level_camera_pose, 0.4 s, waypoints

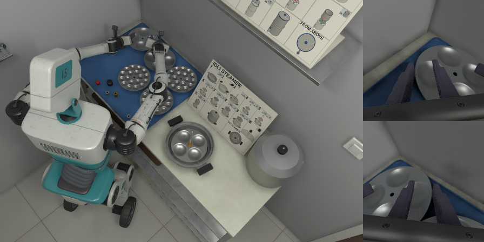R -64 1520 1355, -11 54 83, 94 34 -9, 38. L -217 1522 1372, 27 54 80, 94 -34 -9, 38. Base. Camera 2394, 5 88 46, 100 -6 0
R484880589489554583594534491038 L446880593527554580594466491038 B500500500

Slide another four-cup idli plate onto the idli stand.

R482880589488554583594534492038 L448880592528554580594466490038
